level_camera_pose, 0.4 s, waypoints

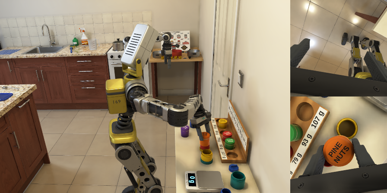R 284 787 1191, 22 94 -27, -78 1 -62, 53. L 136 569 1844, 0 100 0, 14 0 -99, 110. Base. Camera 920, -2 41 91, 100 6 0
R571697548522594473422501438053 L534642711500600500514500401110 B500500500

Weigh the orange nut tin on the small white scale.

R565699512511594467405500468043
